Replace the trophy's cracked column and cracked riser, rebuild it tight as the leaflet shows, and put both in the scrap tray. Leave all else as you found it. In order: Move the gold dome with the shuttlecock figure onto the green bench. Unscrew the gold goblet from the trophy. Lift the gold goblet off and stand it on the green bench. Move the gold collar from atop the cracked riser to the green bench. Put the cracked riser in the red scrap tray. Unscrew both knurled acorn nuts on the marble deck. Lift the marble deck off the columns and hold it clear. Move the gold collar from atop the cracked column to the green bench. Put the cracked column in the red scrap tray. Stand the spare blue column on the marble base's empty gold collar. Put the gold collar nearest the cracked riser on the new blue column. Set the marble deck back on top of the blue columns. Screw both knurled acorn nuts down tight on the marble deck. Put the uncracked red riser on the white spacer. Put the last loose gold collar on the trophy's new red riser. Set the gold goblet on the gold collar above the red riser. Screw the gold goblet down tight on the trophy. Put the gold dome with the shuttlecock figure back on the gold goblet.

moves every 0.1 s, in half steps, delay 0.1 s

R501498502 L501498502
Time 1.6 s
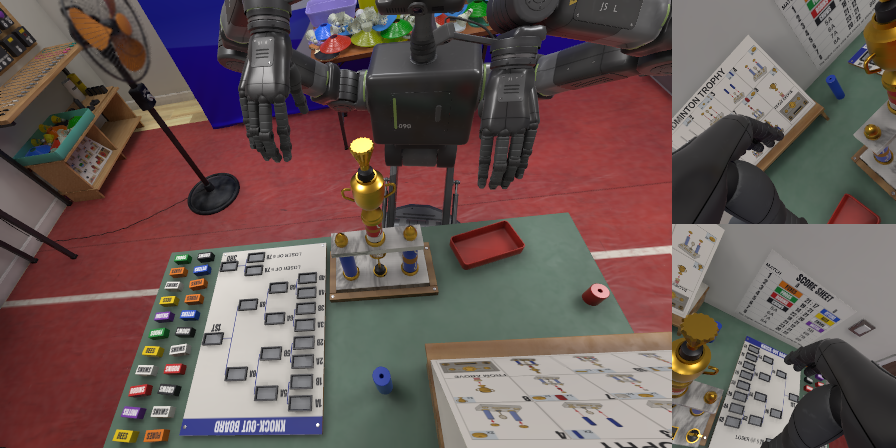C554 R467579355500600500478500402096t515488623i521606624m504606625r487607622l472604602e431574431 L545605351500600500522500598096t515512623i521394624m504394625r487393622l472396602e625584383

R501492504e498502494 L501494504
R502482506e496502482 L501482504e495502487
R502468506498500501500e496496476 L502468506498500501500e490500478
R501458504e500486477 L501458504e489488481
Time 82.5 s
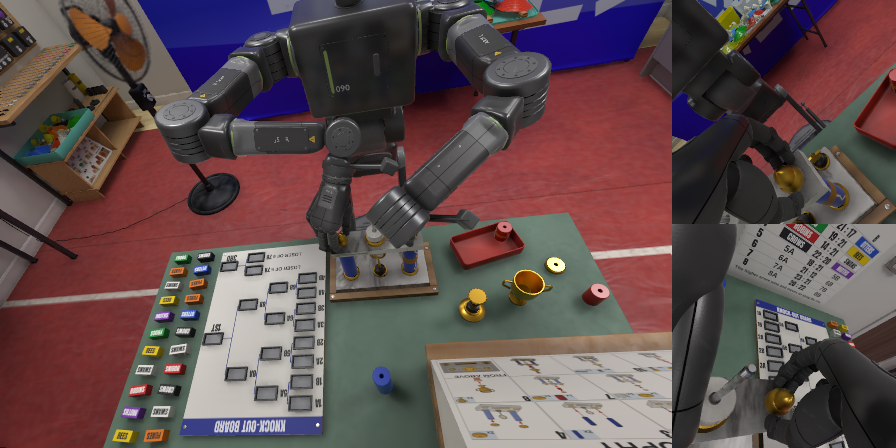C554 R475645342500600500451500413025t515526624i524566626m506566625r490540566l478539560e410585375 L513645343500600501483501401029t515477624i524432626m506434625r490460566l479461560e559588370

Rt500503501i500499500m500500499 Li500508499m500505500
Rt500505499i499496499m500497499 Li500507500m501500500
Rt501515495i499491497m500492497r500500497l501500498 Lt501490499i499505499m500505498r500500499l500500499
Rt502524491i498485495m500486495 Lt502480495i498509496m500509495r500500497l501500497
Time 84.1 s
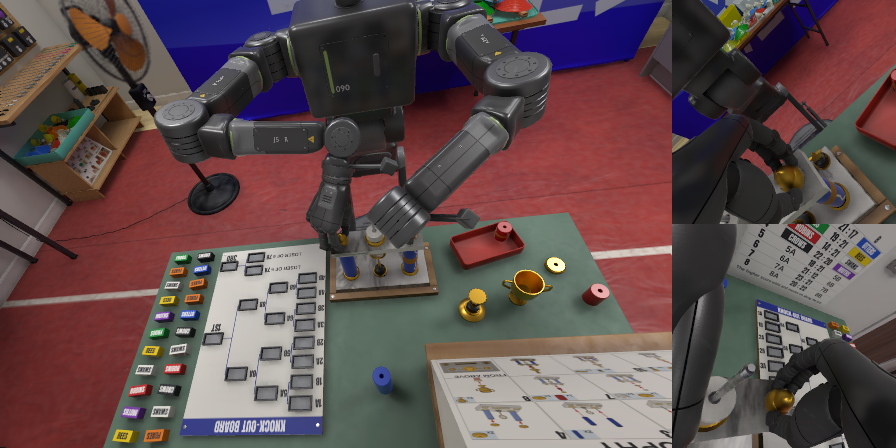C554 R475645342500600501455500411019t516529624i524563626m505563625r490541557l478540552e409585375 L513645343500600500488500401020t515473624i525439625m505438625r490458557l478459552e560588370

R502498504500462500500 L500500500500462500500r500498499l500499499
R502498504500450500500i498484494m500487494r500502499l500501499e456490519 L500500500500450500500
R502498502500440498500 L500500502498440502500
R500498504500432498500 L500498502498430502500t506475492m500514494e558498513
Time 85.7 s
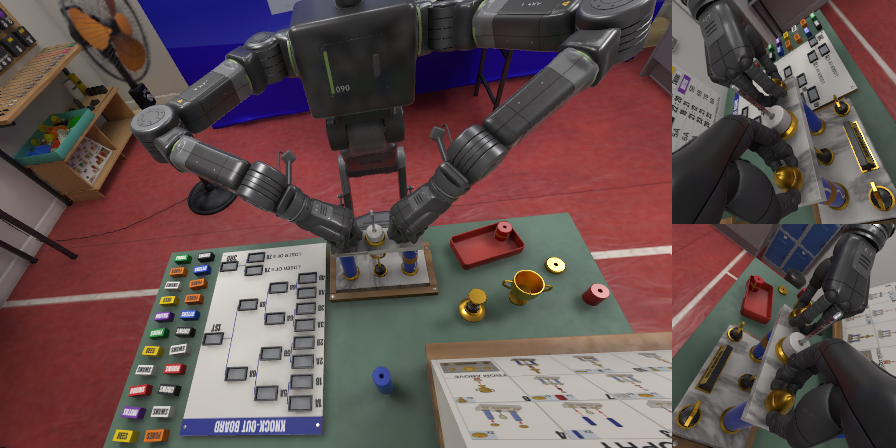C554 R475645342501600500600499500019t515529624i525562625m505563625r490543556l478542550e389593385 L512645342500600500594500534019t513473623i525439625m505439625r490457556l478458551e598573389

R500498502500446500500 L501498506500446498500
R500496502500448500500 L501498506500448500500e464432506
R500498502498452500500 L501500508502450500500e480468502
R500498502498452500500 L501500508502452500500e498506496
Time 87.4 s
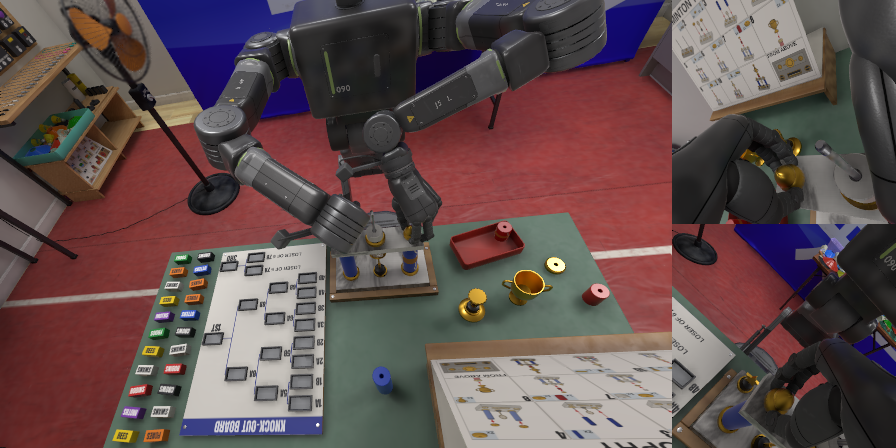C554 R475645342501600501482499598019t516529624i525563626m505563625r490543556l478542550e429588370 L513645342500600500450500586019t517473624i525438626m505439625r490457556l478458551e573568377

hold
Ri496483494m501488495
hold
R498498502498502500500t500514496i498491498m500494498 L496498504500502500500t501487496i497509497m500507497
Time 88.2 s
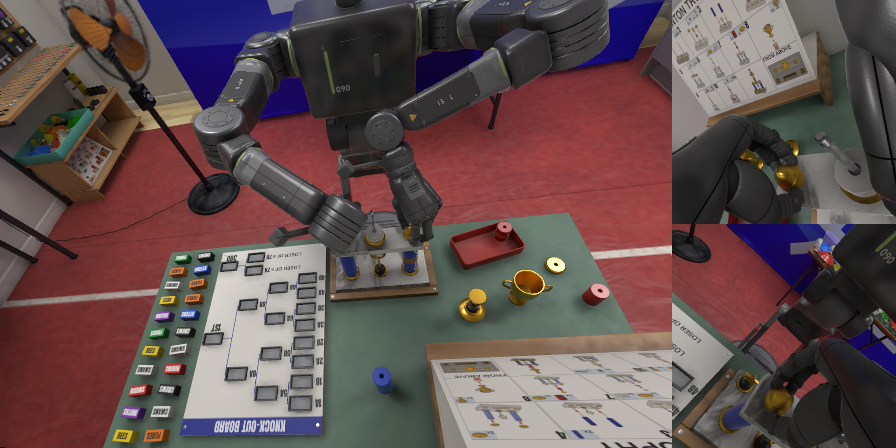C554 R476645342500600500491500600023t515526624i526565626m505565626r490543556l478542550e428589370 L513645343500600500458500591023t517475624i525436626m505437625r490457556l478458551e575568378

R498498502500552500500t500498499i499502499m500503499 L496500502500552500500t500502500i500498500m500497500
R498498502500572500500t500496500i499506500m500504500r500498504l501499503e447502510 L496500502500572500500t499505500i500493499m500493500r500502504l501502503e562502527
R498498502500590500500i499505500m500503500l500499503 L498500504500590500500t499503500i499493499m501493499l500501503
R498498502500598500500t500499501i499503500m501502500r500498507l501498506e412498524 L500500504500598500500t499500501m501496500r500502507l500501503e577508541
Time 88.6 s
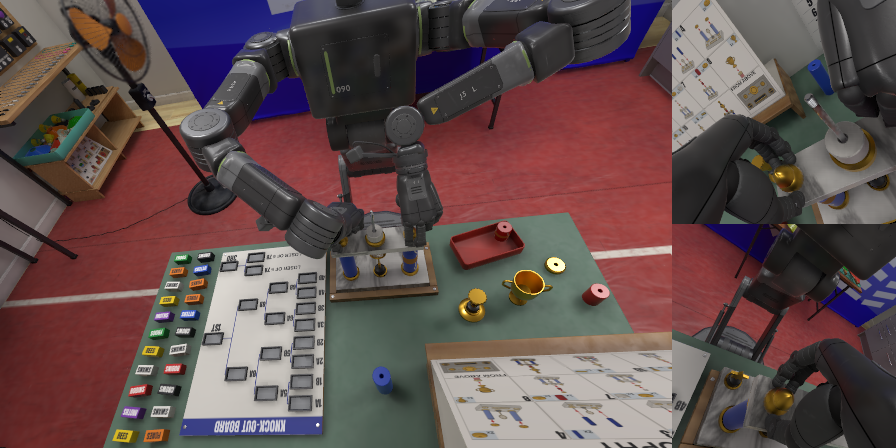C554 R476645342499600500540500592031t515523624i524570626m505569625r490542559l478541553e417590372 L513645343500600500506500600033t516478624i524431625m505431625r490459559l478459553e587569383

R498498502500598498500r500500504l500499503 L500498504500600500500i499496500l501503503
R498496502500590498500i500499500r500500504e417490534 L500498502500592500500l501502504e540490532
R498498502500576498500l500500502 L500500500500576502500t500494499i499501500m500502499r500500503l501501505
R498498502500564498500r500500502 L502500500500564502500t500485496i499507499m500507498r499500500l500499501
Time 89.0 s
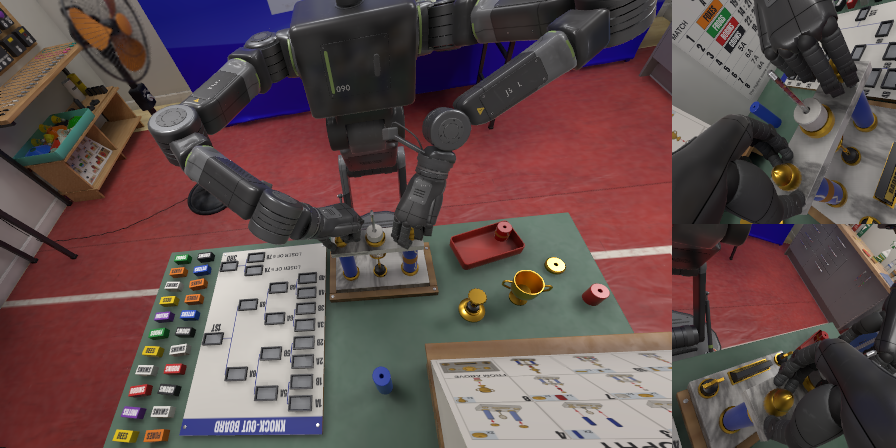C554 R476645343500600500588500548031t515523625i524570625m506569625r490541564l478540556e400588379 L513645343501600500566499575032t517476624i523427625m506430625r490459564l479461558e596568390

R498498502500560498500r500500502e453486528 L502498498498560502500t500478493i499511498m500510496r500500497l501499498
R500498502500560500500l501500502 L500498498498560502500t500484496m500507498r500500497e522558497
R500498502500562500500r500499501 L500496498498562500500t498494499i501500501m500502500r500500497l501499498e521586491
R500498502500562500500 L500496500500562500500t497503501i501494502m500498502r500500497l500500498e511596487
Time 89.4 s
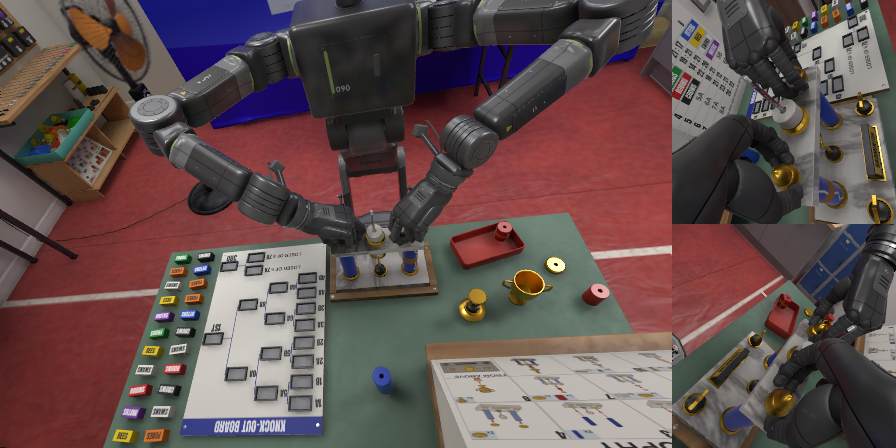C554 R476645343500600501600500505031t515523625i524570625m506569625r490541566l479540559e391584384 L513645343500600500592500539022t518470623i523433624m506433624r490459562l479460556e600578390

R498498502500562498500l500499501 L498498500500564500500t497505501m500498501l500500498e496590482
R498496502500562498500 L498498500500564500500i500497500r500499500l499500500
R498498502500562500500e508426517 L498500502502564500500r500500503l500500502
R498498504500562500500 L500500504500562500500t500502500i500502500m500499500r500501506l500501505
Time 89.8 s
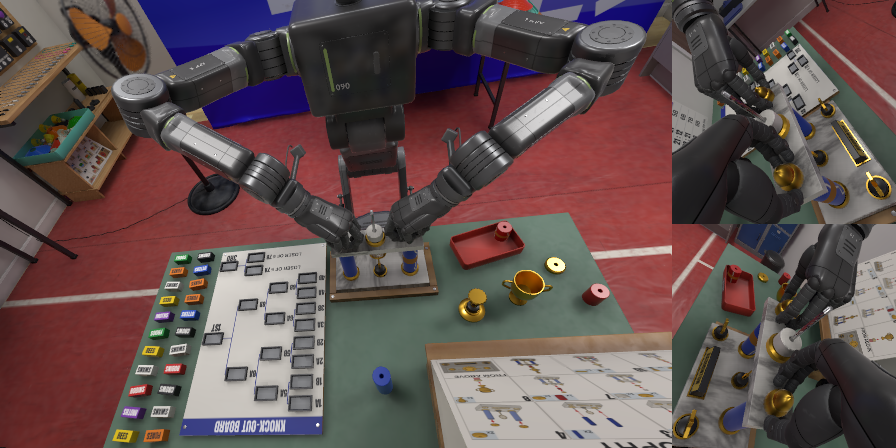C554 R475645342500600500592500460031t515523625i524570625m506569625r490540566l479539560e389571388 L513645342500600500600500494029t516475624i523429625m506432625r490459561l478460555e597592386

R501498506500558500500e529432509 L502498504500558500500r500501505
R503498506500556500500e520470500 L502498502500556500500t499502500i500501500m500499500r500500502
R502500502502554500500e503510494 L498498500500554500500r500500501l500500501
R498498500500562500500e494540487 L498500500500560498500
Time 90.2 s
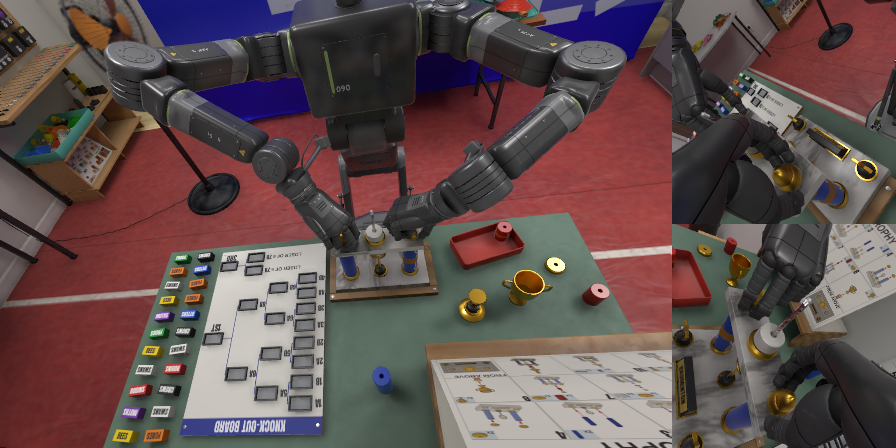C554 R476645343500600501568500427031t515523625i524570625m506569625r490540566l479539560e393564389 L513645343499600500589500454031t516476624i524431625m506430625r490460565l478461559e589595380

R498498500500578500500e507542477 L498500502500578498500
R500498500500594500500 L498500504500592500500t499500500e415494462
R502498502500602502500 L500500502500600500500
R502498502500606502500 L502500502500604498500e406488473
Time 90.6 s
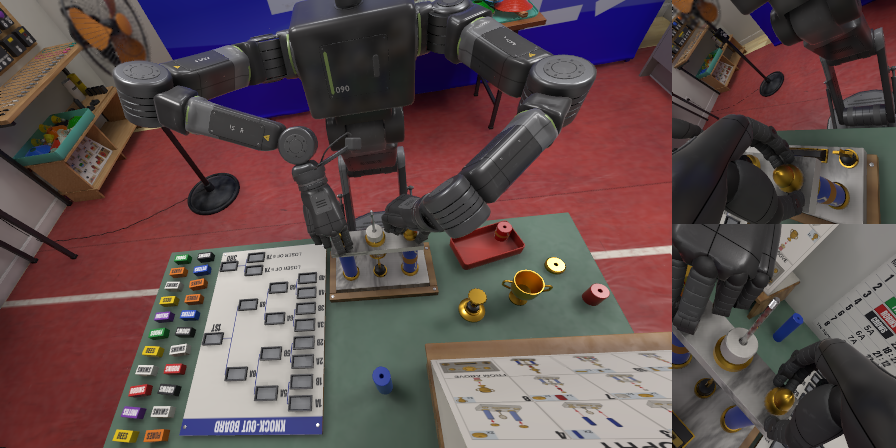C554 R475645343501600501501501400031t515523625i524570625m506569625r490540566l479539560e399569383 L513645343499600500535500406031t516476624i523430625m506430625r490460566l478461559e573594373

R502498502500604502500 L500500502500604498500e413474478
R502498502500592502500 L500500502500592498500e428460488
R500500504500554502500 L500500502500554498500
R500498504500520502500
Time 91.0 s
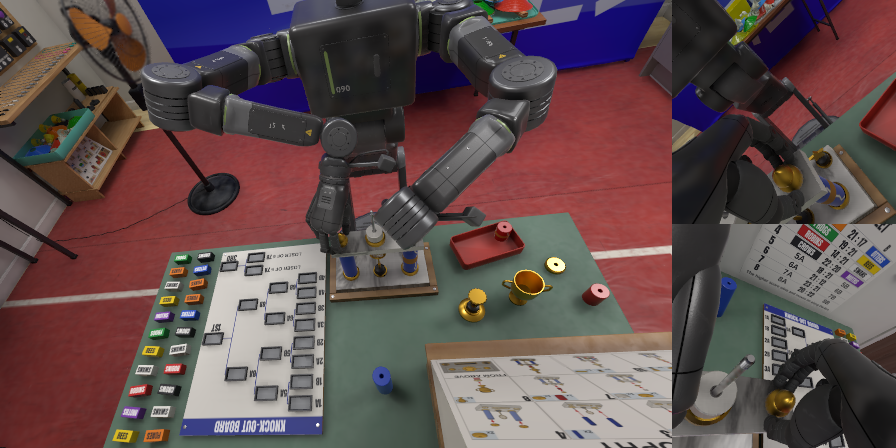C554 R475645342501600500451500413031t515523625i524570625m506569625r490540566l479539560e414569377 L513645343500600501483501401030t516476624i523430625m506430625r490460566l478461559e559589370

hold
R500498502
hold
Rt500502500i500499500m500499500 Lm500501500
R500498502500496500500t500506500i500495500m500496500 L500498502500498500500t499496500i500504500m500505500
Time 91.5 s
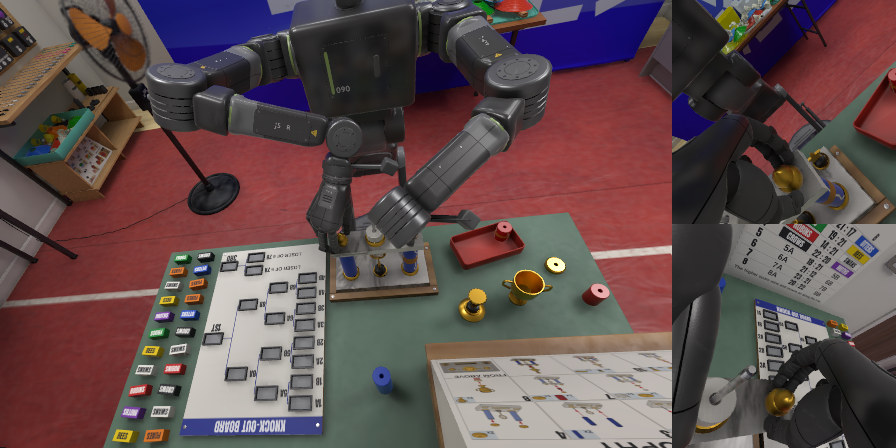C554 R475645342500600500450500413030t515524625i524569625m506569625r490540566l479539560e415568377 L513645343500600500483500401030t515476624i523430625m506430625r490460566l478461559e559589370

R500498502500492500500m500496500 L500498502498494500500
R500498504500486500500t500505500i500495500m500495500 L500500502498484500500t500496500i500505500m500505500
R500498504500478500500t500500499i500495500m500501500 L500500504500476500500t500501500i500505500m500502500
R500498502500462500500t500503499i500499500m500499500 L500500502500462500500t500498500i500501500
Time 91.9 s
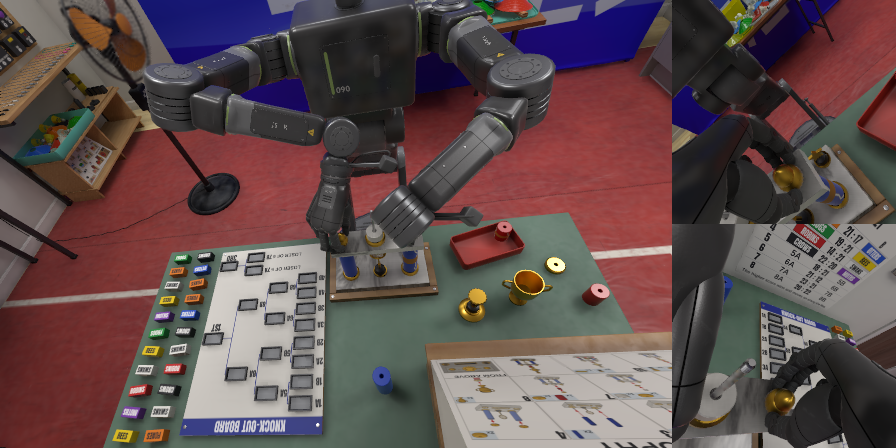C554 R475645343500600500459500409023t516527625i524565626m506567626r490540566l479539560e412568378 L513645343500600500493500400024t514474625i524435626m506435626r490460566l478461559e561589371

R500498502500444500500t500510497i499496498m500495498r500500499l500501498e452498518 L500500502500446500500t502490498i500502499m500504498r500499499l501499499e535502506
R498498502500426500500t500517495i498493497m500492497r500500497l501500497 L500500502500424500500t503482495i499505498m500507497r500500497l501499497
R498498502500408498500t500520494i498491497m500491497l501501497e424508535 L502500502500406500500t504480494i499507497m500509496
R498498502500402498500t500519495r500500497l501501497 L502498502500400502500t504482495r500500497l500500497
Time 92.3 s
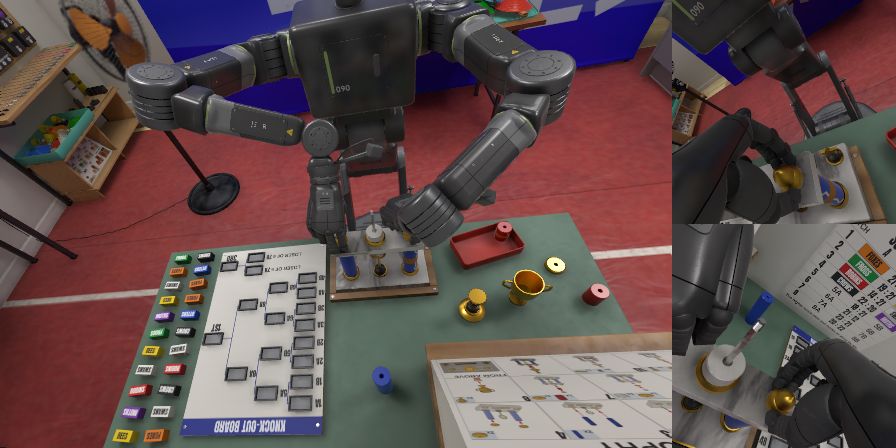C554 R476645343500600501511501401020t516529624i523564625m507565625r490540564l479539557e400569383 L513645342501600500544499410021t514472624i524436625m506435625r491460563l479460557e572590373

R498496502498402498500r500500497e440502537 L502498504500402502500t504482495i498508498m499510497r500500497e589494534
R498498502498410498500r500500497l500500498e465490528 L502498504500410502500l500500498
R498498500498426498500r500500497l500500498 L502498504500424502500r500500497l501499498
R500496500500436498500 L500498502500434502500
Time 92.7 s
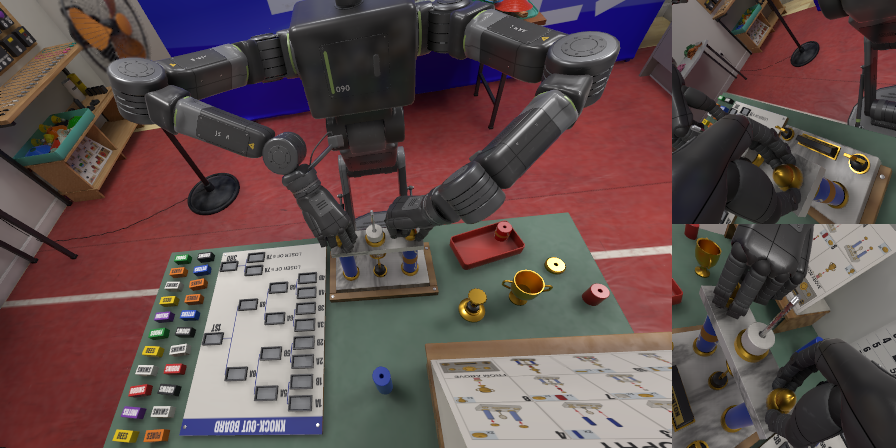C554 R475645343500600500568501427020t516530624i523564625m507566625r490540560l479540554e391568389 L513645343500600500589500454021t514472624i523436625m505436625r491460560l479460554e589588380

R500496498500438498500t499517494r500501497l500501498e484536500 L500498502500436500500i499508498r500499497l500499498
R502496498500438498500e475576495 L500498502500436500500
R500496500500436498500e483594490 L500498502500436502500e536470528
R500496500500434498500t499519494m499492497r500501499l500501498e498594484 L500498502500434502500r499499499l500499498
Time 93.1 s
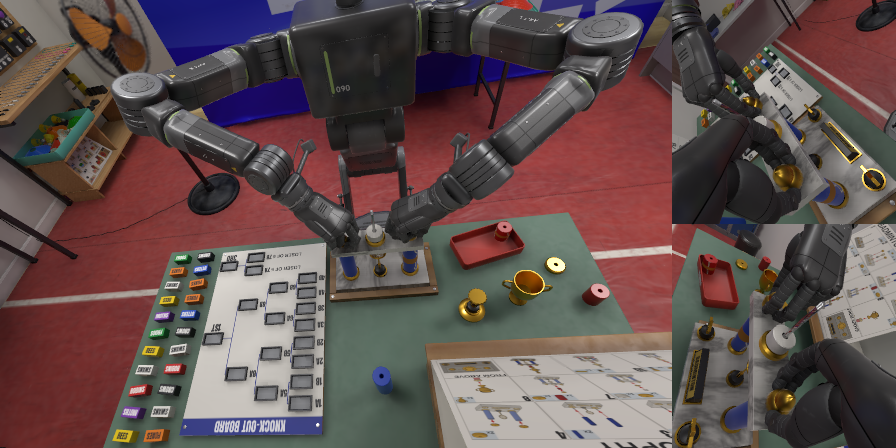C554 R475645343500600500594500465020t516529624i523564625m507565625r490541557l478541552e387581388 L513645342500600500600500499021t514472624i524436625m505436625r491459557l479459552e597584386

R500496500500436498500e512584480 L500498504500436500500
R500496500500436498500 L500498504500436500500e502436518
R502496500500436500500r499501499 L500498504500436500500r500499499
R502496500500440500500 L500498504500440500500
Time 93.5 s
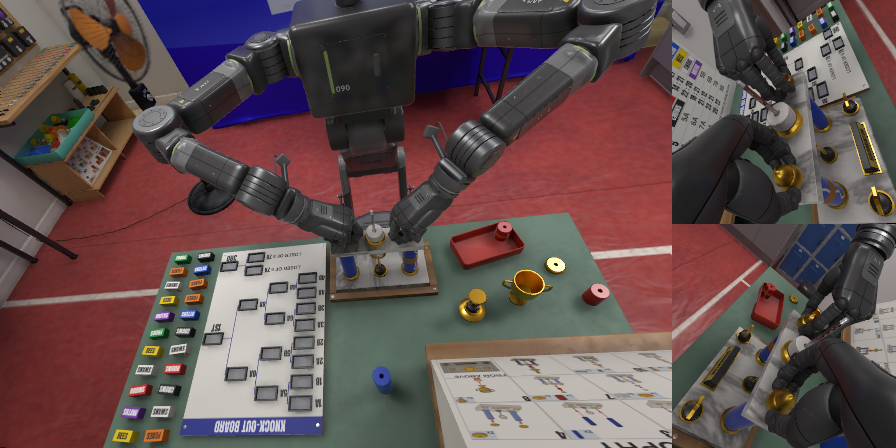C554 R475645343500600500599500512020t516529624i523564625m506565625r490542557l478542551e391593384 L513645342500600500589500545021t514472624i524436625m505436625r490458557l478458551e598571390

R502496500500444500500 L500498504500444500500e482456504
R502496500500444500500 L500498504500444500500e494494499
R502496500500444500500t498518495r500501500 L500498504500444500500e503528492
R504496500500428500500 L500498504500428498500e498546480
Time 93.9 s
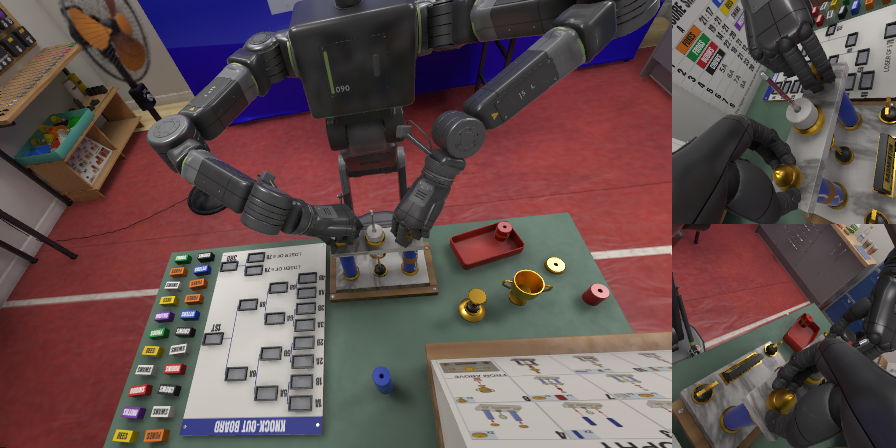C554 R475645343500600500586500551020t516529624i523564625m506565625r490542556l478542551e399596379 L513645343500600500564500577020t514471624i524436625m505436626r490458556l478458551e597568390

R504496502500410500500 L500498502500408498500
R504496502500398500500e599490464 L500498502500398500500
R504496502500394500500 L500498502500396500500
R504496504500394502500e598478476 L500498502500394498500
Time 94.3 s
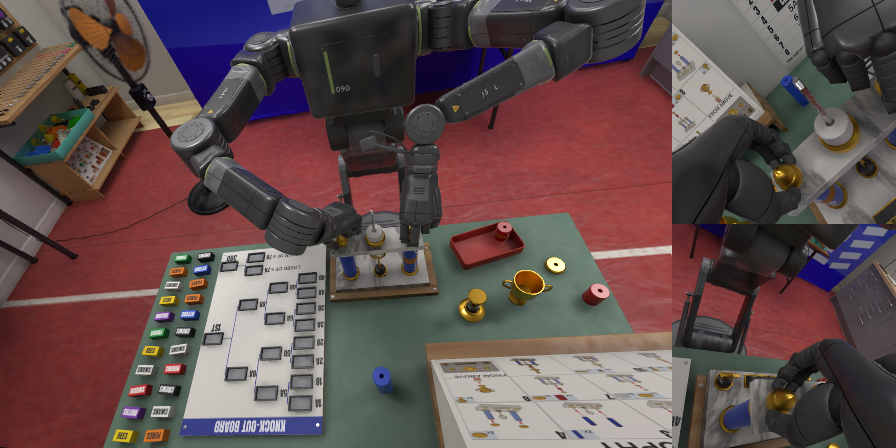C554 R475645342501600500523500597020t516529624i523564625m506565625r490543556l478542551e417595372 L513645343499600500489500599020t514471624i524436625m505436625r490458556l478458551e588572383

R504496504500398502500e587456486 L500498502500396498500
R504496504500428502500e558456495 L500498502500428498500
Rt497517494 L500498502500470498500
hold
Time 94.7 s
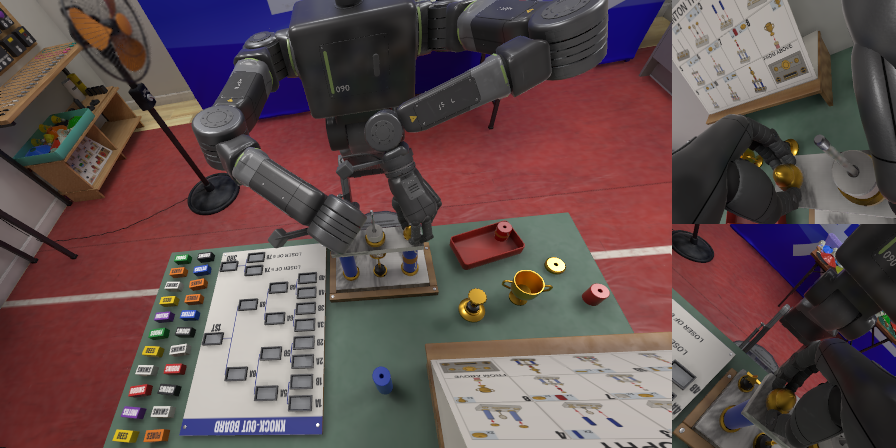C554 R475645342501600500483500599020t516529624i523564625m506565625r490543556l478542551e429588370 L513645343499600499450500587020t514471624i524436625m505436625r490458556l478458551e575572377

hold
hold
hold
R505496505500502500500t499511497i500495499m500495498 L500498502502504500500t502489497i499505498m500505498
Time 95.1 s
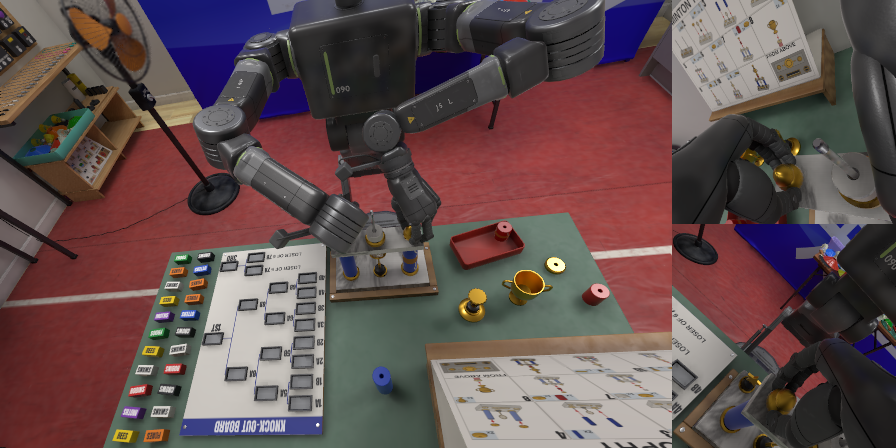C554 R475645342500600500483500599020t515529624i523564625m506566625r490543556l478542551e429588370 L513645343500600500450500587021t515471624i524436625m505436625r490458556l478458551e575572377

R502498504500508500500t500502500i500499500m500499500 L500498502500508500500t500498500i500501500m500501500
R502498504500518500500t500499500i500501500m500501500 L500498502500516500500t500501500i500499500m500499500
R502498504500528500500t500499500i499502500m500501500 L500500502500526500500t500501500i500499500m500499500
R502498504500542500500t500498500i499502500m500502500 L500500502500544500500t500502500i500498500m500498500e538496516
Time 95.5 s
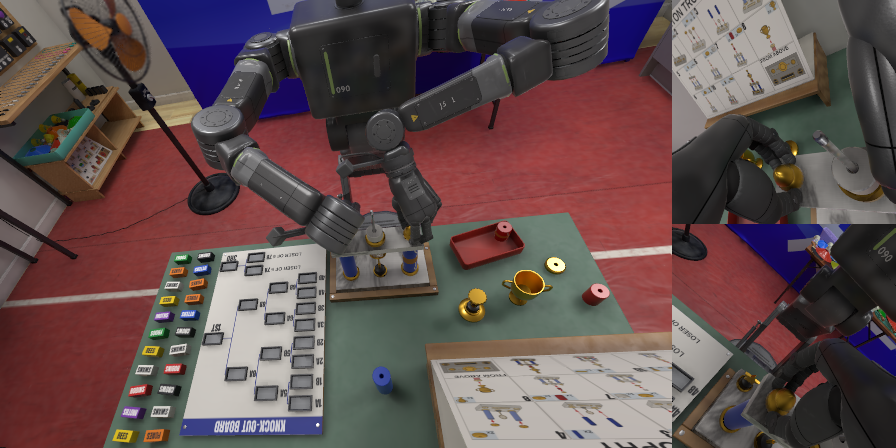C554 R475645342501600500498500600025t515527624i523566625m506567626r490543556l478542551e427589371 L513645343500600500464500593024t515474624i524434625m505435626r490458556l478458551e577572378

R500498504500560502500t500498500i500503500m500503500 L500498502500562500500t500502500i500497500m500497500
R498498502500580500500t500497500i500503500e439500511 L500498502500580500500t499503500i500497500m500496500
R498498502500594500500 L500500504500594500500e577506541
R498496502500598498500t500499500i500501500 L500498504500598500500
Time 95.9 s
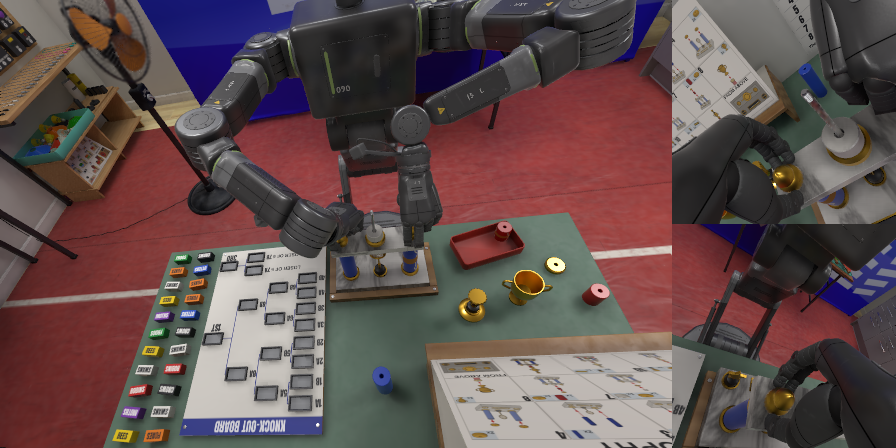C554 R475645342499600500548500588030t515524624i523569625m506570626r490543556l478542551e414589373 L513645342500600501515499599030t515476624i524431625m505431625r490458556l478458551e590572384

R498496502500596498500r500499502l500499501e413496532 L500500504500596500500e553498536
R498498502502586498500r500498503l500498504 L500500502500586502500
R498498502500572498500r500497504l501497504e439486531 L500500502500572502500e518494516
R498498502500564500500r500499506l501499505 L500498500500564502500
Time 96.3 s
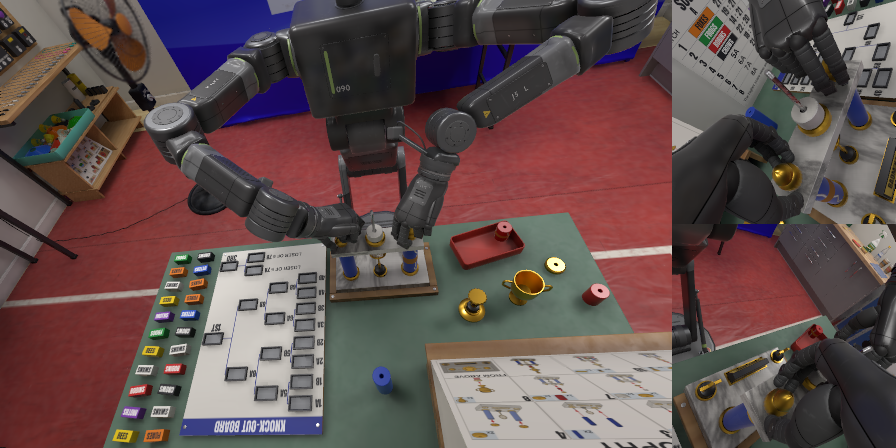C554 R475645342500600500590500543031t515524624i523569625m506570626r490541559l478540554e398587380 L513645343501600500570499571031t514477624i524431625m505431625r490458556l478458551e598571390

R498496502500564500500 L500498500498564502500e514536500
R498498502500564498500r500500504l500500503 L500498500498564502500e515568494
R500498502500564498500r500500502 L500498502500566500500r500500503l500502504e509580489
R500498502500564500500r500500502l500500502 L500498504500564500500t500499500m501500500
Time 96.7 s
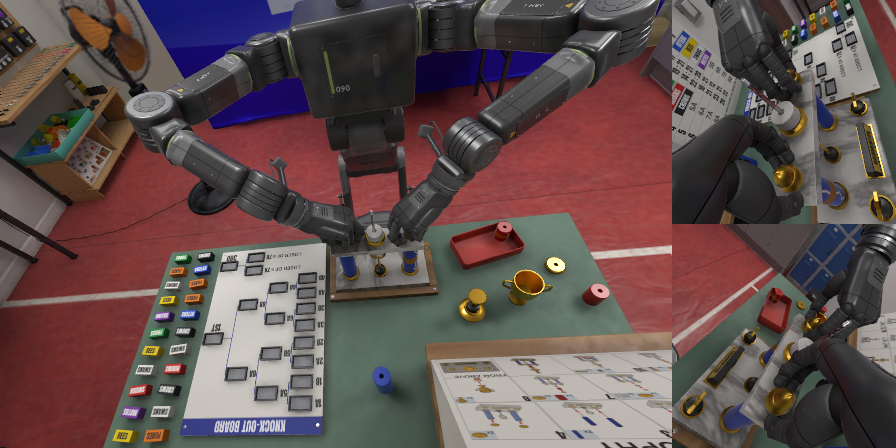C554 R475645342500600501600500497031t515524624i523569625m506570626r490540565l478539558e390582386 L513645343500600500595500531031t514477624i524431625m505430626r490458557l478459551e601582389

R500496502500562500500e490446519 L500498502500562500500r500500503
R500496504500558500500e508428515 L500500502498560500500r500500503l501501504
R500496504500558500500 L500498502498558500500r500502506l501501504
R500498504500556500500 L500498502500556500500l501500504
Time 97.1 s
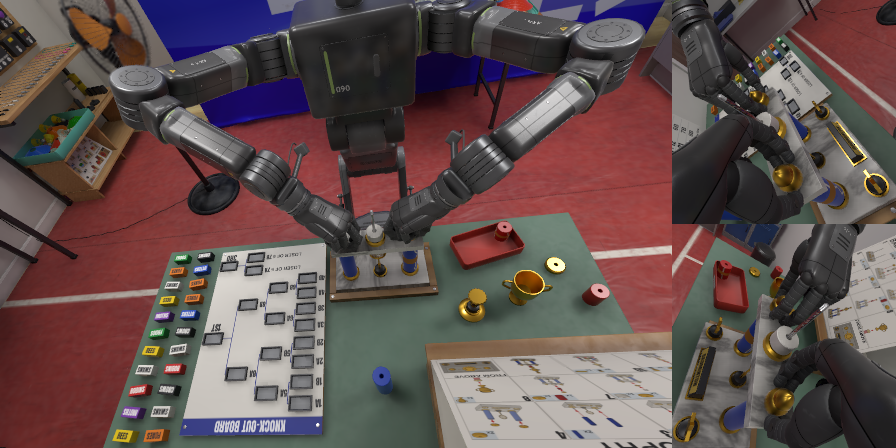C554 R475644342500600500589500454031t515524624i523569625m506570626r490541566l478539559e391567389 L513645343500600500599500488030t515476624i524431625m506431625r490459562l479461557e596590385

R500498504500550500500e533440506 L500498502500552500500l500500502
R500498502500548500500e516476500 L500500502500550500500r500500502l500500501
R500498502500548500500e499512494 L500498502500548498500r500500501
R500500502500560500500e492542485 L498498500500556498500
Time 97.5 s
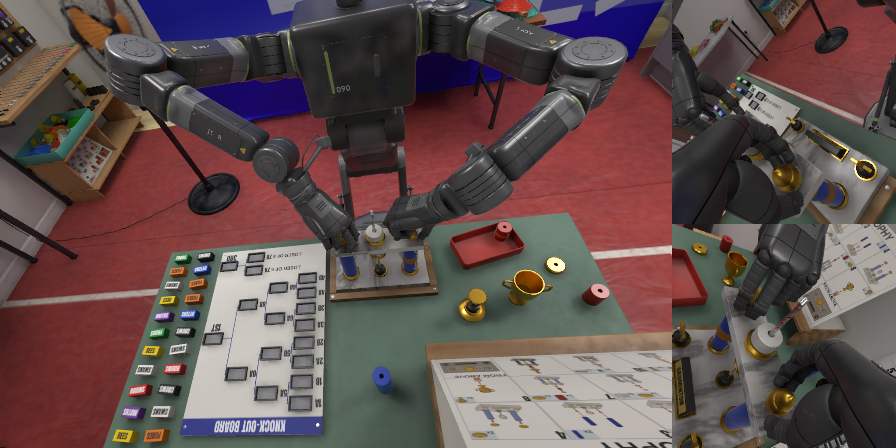C554 R475645343500600501567500426031t515524624i523569625m506570626r490541566l478539559e394561390 L513645343500600500588500452030t515476624i524431625m506431625r490460566l479461559e589592380

R498500502500578500500e499564474 L498500502500576498500e432500466
R498498500500594500500 L498500502498592500500
R500496500500602500500 L498498502500600500500
R504498502500604502500 L500498502500604498500e406490473
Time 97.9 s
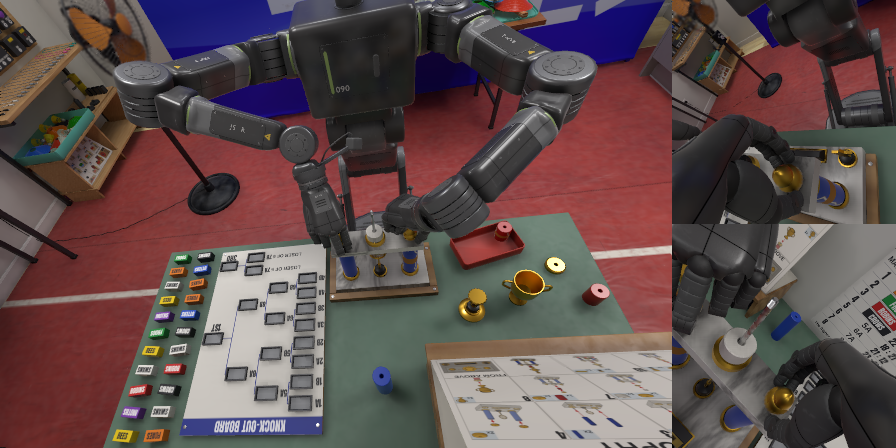C554 R475645342501600500509500400031t515524624i523569625m506570626r490541566l478539559e399569383 L513645343499600500542500409030t515476624i524431625m506431625r490460566l479461559e573593373

R502498502500606502500 L502500502500606498500e411474480
R502498504500590502500 L502498502500590498500t500501500e430474488
R500498504500550502500 L500498502500548498500
hold
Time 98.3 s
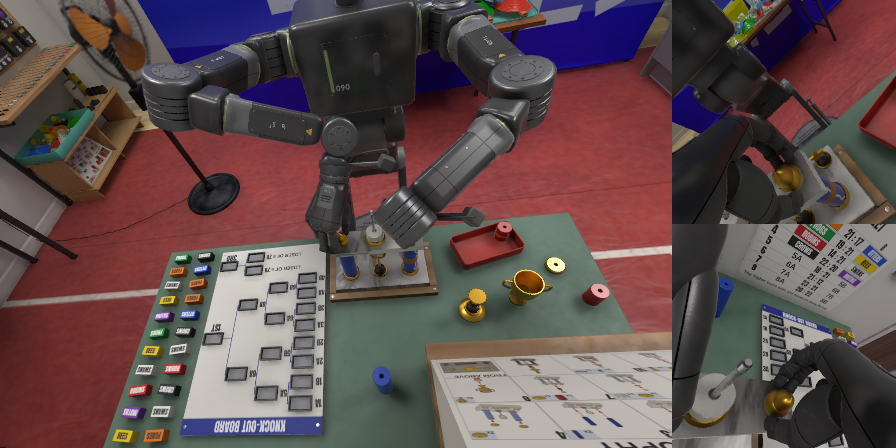C554 R475645342501600500450500413031t515524624i523569625m506570626r490541566l478539559e414569377 L513645343500600501483501401031t515476624i524431625m506431625r490460566l479461559e559589370

hold
L500498502498500500500
hold
hold
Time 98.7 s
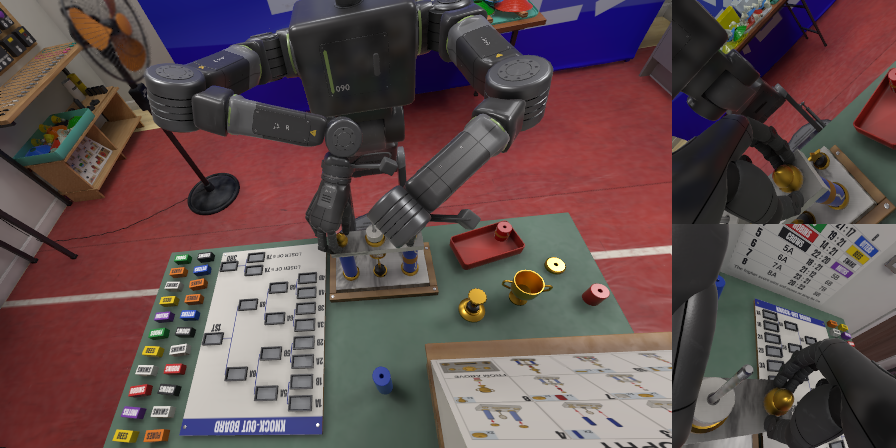C554 R475645342500600500450500413031t515524624i523569625m506570626r490541566l478539559e414568377 L513645342500600500483500401031t515476624i524431625m506431625r490460566l479461559e560589370

hold
R500498502500496500500t500502500i500498500m500498500 L500498502500496500500t500498500i500502500m500502500
R500498502500492500500t500505500i500495500m500494500 L500498502500490500500t500495500i500505500m500505500
R500498502500482500500t500505500i500495500 L500498502500482500500t500495500i500505500m500505500
R500498502500472500500t500501500i500495500m500494500 L500498504500474500500t500495500i500505500m500505500
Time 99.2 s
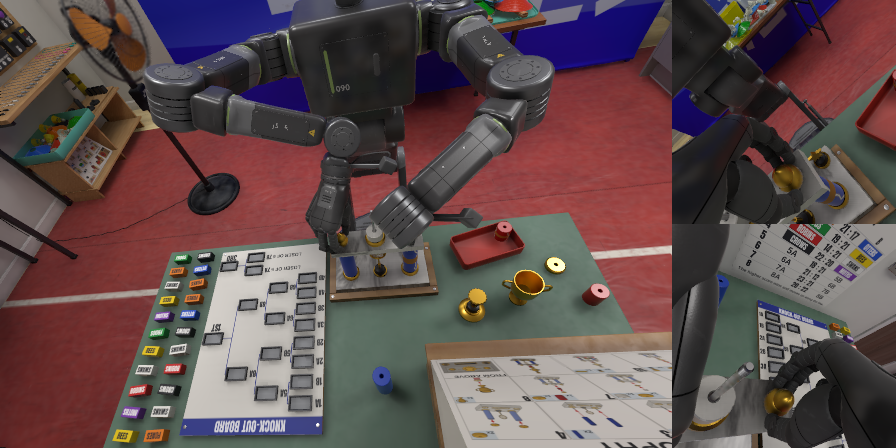C554 R475645342500600500459500409024t515526625i523565626m506565626r490541566l478539559e413569377 L513645342500600500493500400024t515473625i524435626m506434626r490460566l479461559e561589370

R500498502500458500500t500502499i500499499m500499499 L500500504500458500500t500499500i500501500m500501500
R500498502500440500500t500509498i500497499m500496498r500500499l501500499 L500500502500440500500t501492498i499503499m500504498r500500499
R500498504500420498500t500517496i499494498m500494497r500500497l501500497e429504532 L500500502500418500500t503485496i499506498m500506497r500500497l500500498e562496515
R500498504500406498500t500520494i499491498m500491497 L500498502500404500500t503481494i498509497m500509496l501500497
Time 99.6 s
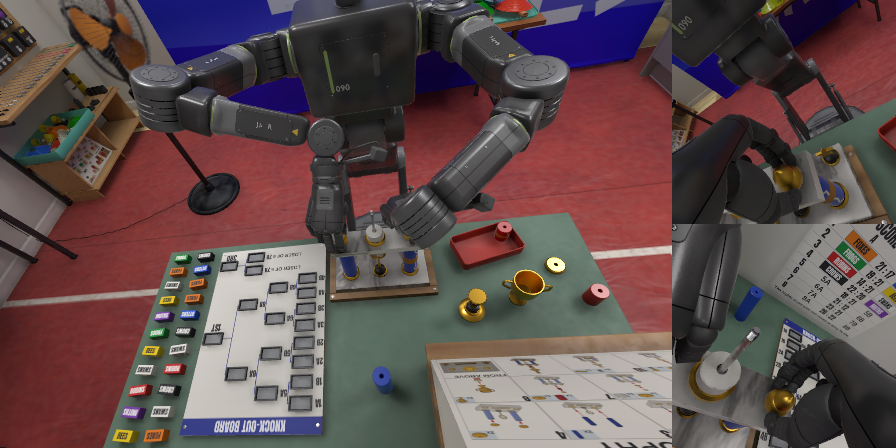C554 R475645342500600501498501400022t516527624i524565625m506564625r490541565l479539558e402569381 L513645342500600500532500405022t514472624i524435625m506435625r490460565l479461559e569590372

R500496502500400498500r500500497l501500497e428512539 L500498504500400500500r500500497
R498498502500402500500i499490497r500500497e448498534 L500498502500404502500t504481494i498510497m500509496r500500497l501499497
R498498502498416498500m500490496l500501498e469488526 L500496502500416502500m499509497r500500497
R500496502500430498500r500500497l500500498 L502496504498430502500r500500497l500500498
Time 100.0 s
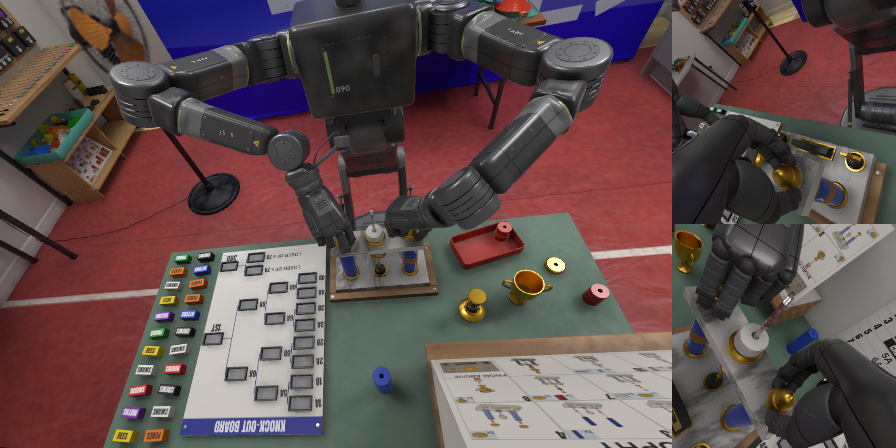C554 R475645343499600500566501425021t516529624i524564625m507565625r490540561l479540555e391569388 L513645342501600500588500453020t515471624i524436625m506436625r490460560l479460554e586589379

R500496500500436498500 L500496504498436502500r500500497l500500498e550482530
R500496500500438498500r500501497l500501498e480550498 L500498502500438502500
R500496502500438498500e477584493 L500496502500438500500
R500496500500436498500e485594490 L500496502500436500500r499499498l500499499
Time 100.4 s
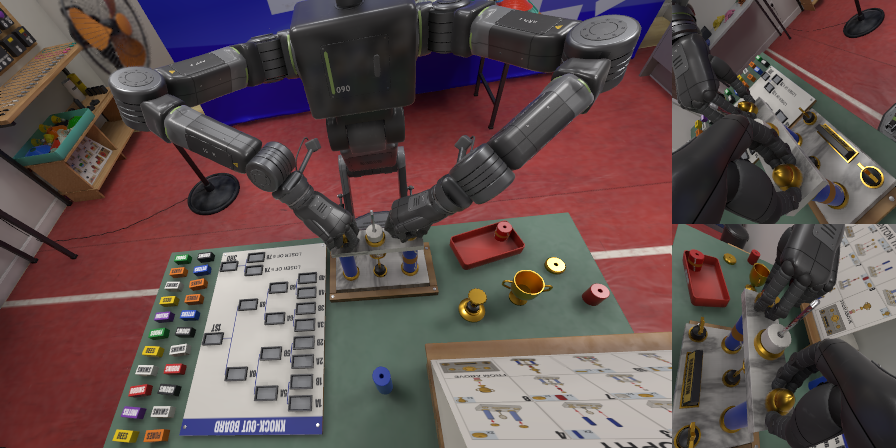C554 R475645343500600501593500463021t516528624i524564625m507564625r490541558l478541552e387578389 L513645342500600500600500497020t515471624i524436625m505436625r490460558l479460553e596584385

R500496502500434498500i498492498r500501498l500501499e504588483 L500496502500436500500
R500496502498434500500e516576482 L500496504500436500500e510474513
R500496502498436500500 L500498502500436500500r500498499l500499499e500440516
R500496502500438500500 L500496504498436500500
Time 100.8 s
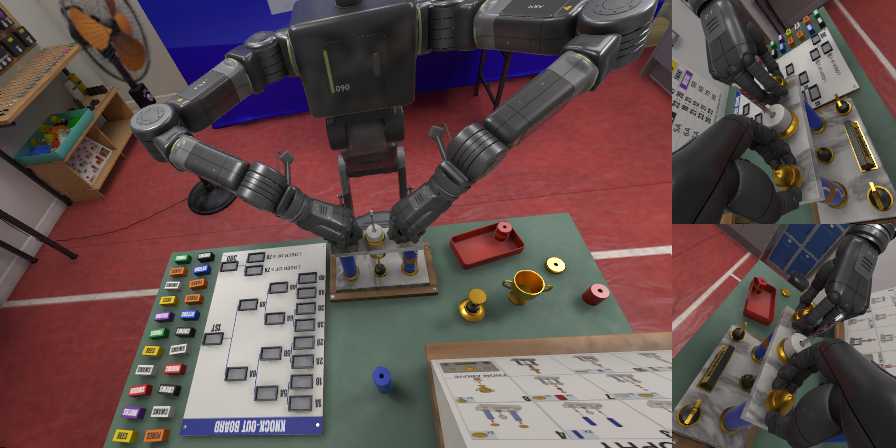C554 R475645343500600500600500509021t516528624i523564625m507564625r490542556l478542551e389593385 L513645342500600500590500543020t516471624i524436625m505436625r490458556l478459551e599575390

R500496502500438500500 L500496504498440500500e483442508
R500496502500440500500 L500498504502442500500e496490500
R500496502500444500500 L500498504502442500500e503522494
R500496502498438500500 L500498504500438500500e500544486
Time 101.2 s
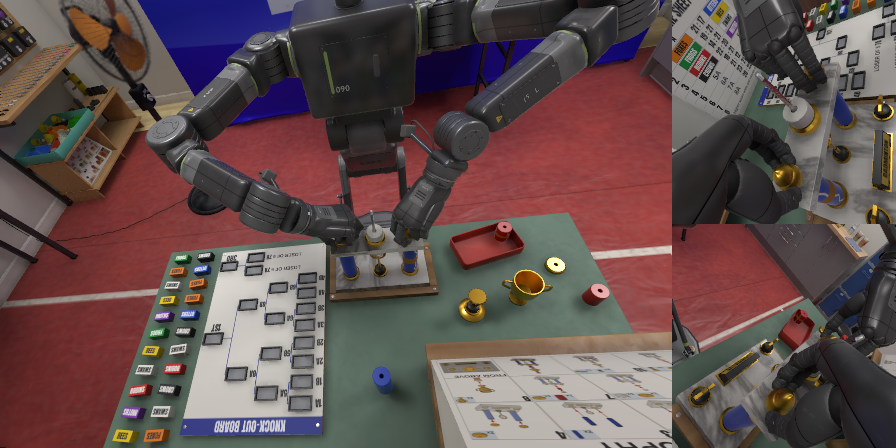C554 R475644342501600501589499545021t516528624i523564625m507565625r490542556l478542551e398596380 L513645343500600500569500573020t515471624i524436625m505436625r490457556l478458551e598570390

R500496502498420500500 L500498502500420500500e487544475
R500496502498404502500e594488461 L500498502500402500500
R500496502498398502500 L500498502500394500500t502482495
R500496502498396502500e597480472 L500498502500394498500
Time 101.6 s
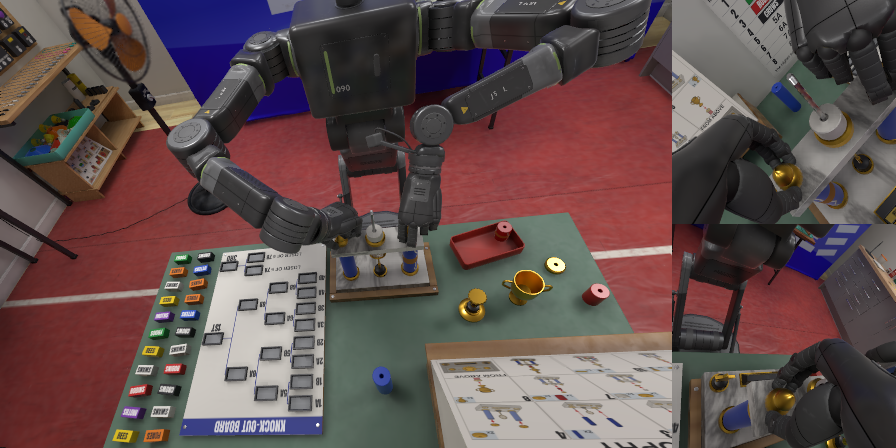C554 R475644342501600500543500590021t516528624i523564625m507564625r490542556l478542551e415595373 L513645343499600500510500599020t515471624i524436625m505436625r490457556l478458551e591575384

R500496502500396502500e590468481 L500498502502394498500
R500496502500408502500e577456489 L500496502502406498500
R500496502500446502500 L500496502500444498500
hold
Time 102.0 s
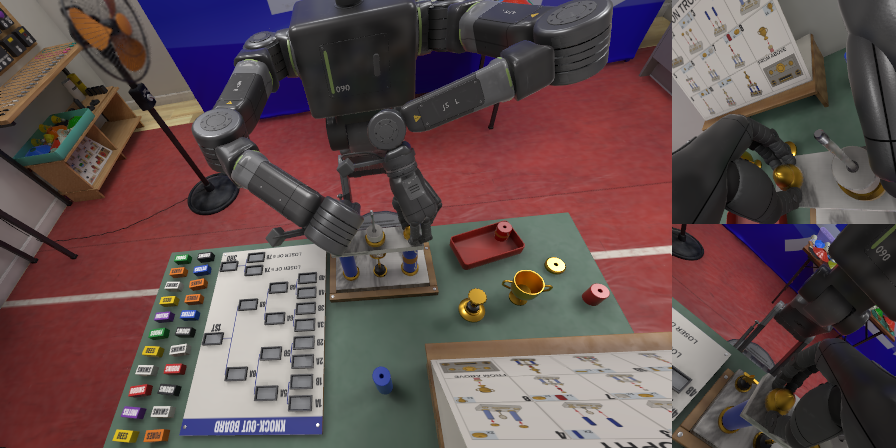C554 R475644342501600501483499599021t516528624i523564625m507565625r490542556l478542551e429589370 L513645342499600500451500587020t515472624i524436625m505437625r490457556l478458551e576574376

R500496504
R500496504498500500500
hold
hold
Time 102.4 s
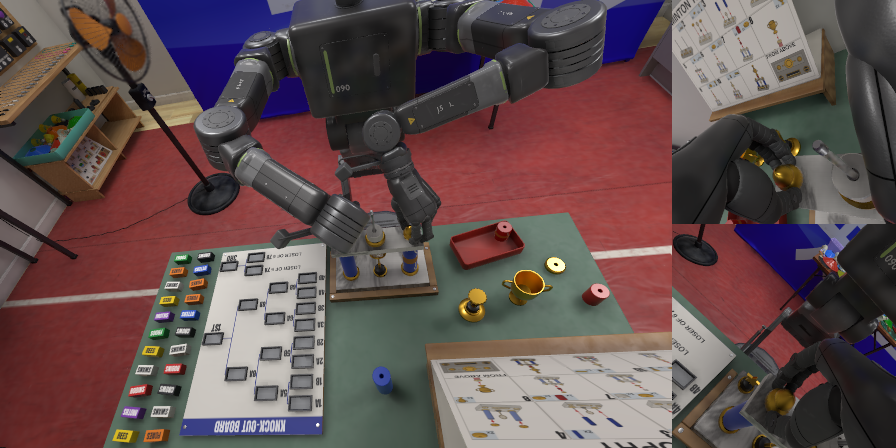C554 R475644342500600501482500598021t516528624i523564625m507564625r490542556l478542551e429589370 L513645342500600500450500586020t515472624i524436625m505436625r490457556l478458551e575574376

hold
R500496502500504500500t500517496m499492497r500501499 L502498504500504500500t502483495i499509498m501507498
R500498502500508500500t500508498i500496499m500496499 L502498504500508500500t501492498i499504499m500503499
R500498504500516500500t500499500i500501500m501500500r500499500 L500498502500516500500t499500500i499500500m499500500
R500498504500526500500m500501500r500499500e488496501 L500500502500526500500t499501500i500499500m499499500
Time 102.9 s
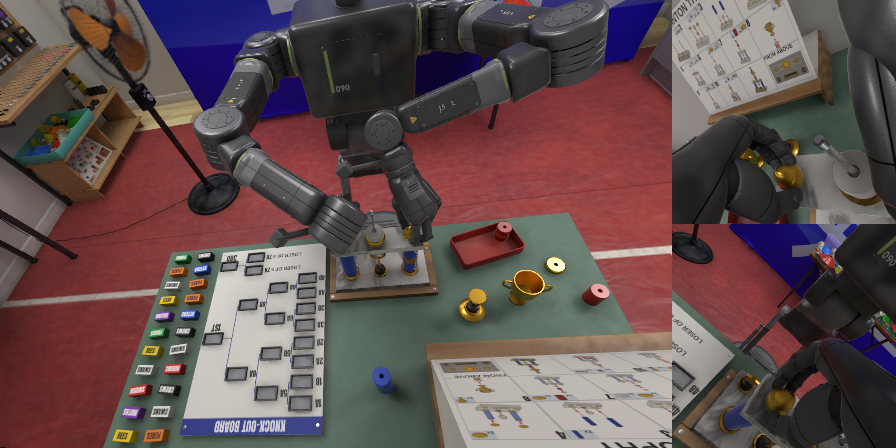C554 R475644342500600501489499599023t515527624i524564625m507565626r490542556l478542551e428589370 L513645342500600500455500589022t516472625i523435626m505436626r490457556l478458551e577575377

R500498502500544500500t501499500i500502500m500502500 L500500502500544500500t499502500i500499500m500498500e534498516
R500498502498562500500t501499500i500503500m500502500 L500498504500562500500t499502500i500498500m500497500
R500496502500580500500t500497500i500504500m500503500 L500498502500580500500t499503500i500496500m500496500
R498500502500594500500 L500500502500596500500t500503500e580510543
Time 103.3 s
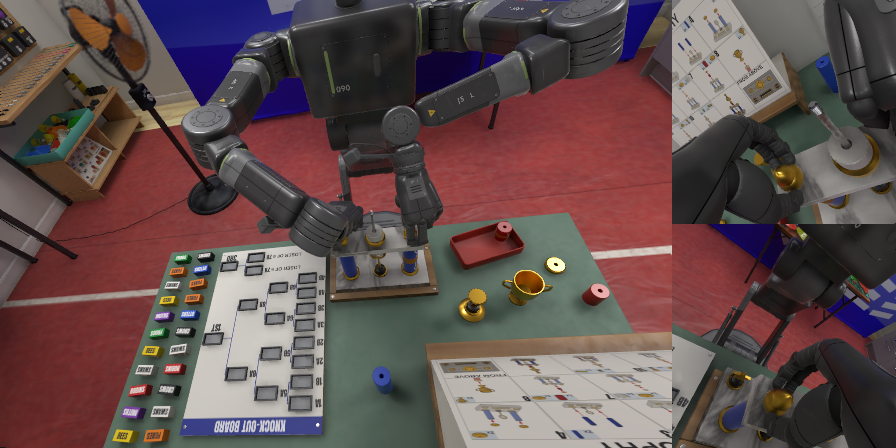C554 R476644342500600500532500595028t516525624i524568626m507568626r490542556l478542551e419589372 L513645342500600500497500600028t515475625i523433626m505433626r490457556l478458551e588575382

R496498502500600500500m500502500r500500502l500499501 L500498504500602500500
R496498502500600498500t499500500r500500504l500498504e409494535 L499498506500600502500e551496538
R498498502500588498500r499501505l500499503 L498498504500588502500
R498498502500574498500r500499505l501498503 L498498502498574502500
